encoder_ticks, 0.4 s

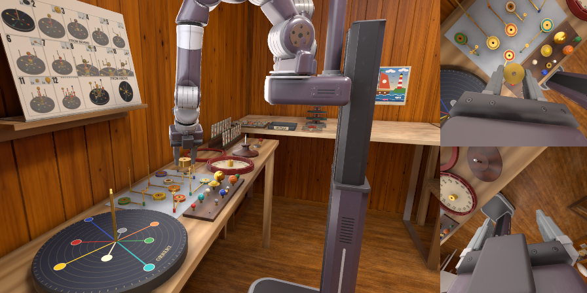R joints 66 16 29 120 0 15 -38, 177 -446 297, 0 0 -100, -47 -88 0, 94. L joints 34 32 56 89 84 24 9, 362 279 168, 24 -33 -91, -82 -58 -1, 41. Torso joints 929. Base. Camera -37 1040 426, 33 -91 -24, -94 -34 0
2796,2228,2376,3419,2050,2219,1619,94,2430,2408,2683,3056,3002,2324,2146,41,929,0,0,2048

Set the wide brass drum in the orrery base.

2796,2227,2376,3419,2048,2218,1621,94,2562,2508,2486,3066,2817,2344,2351,31,929,0,0,2048
